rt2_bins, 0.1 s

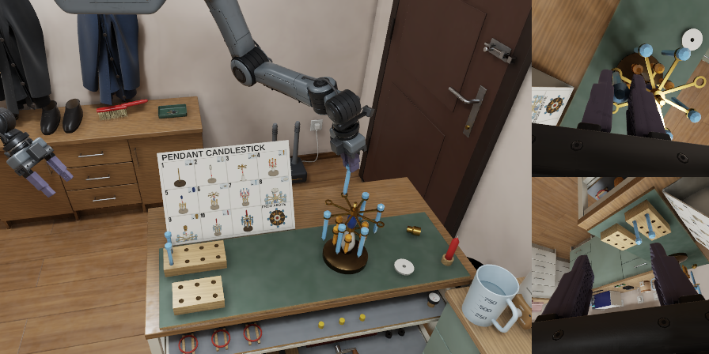R 349 -147 299, 21 57 -79, -94 34 0, 60. L 290 652 316, -14 26 -95, 88 47 0, 19. Base. Camera 1217 373 1016, -78 3 -63, 3 100 2

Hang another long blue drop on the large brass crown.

0 128 128 128 128 128 128 92 128 128 119 128 128 128 228 128 128 128
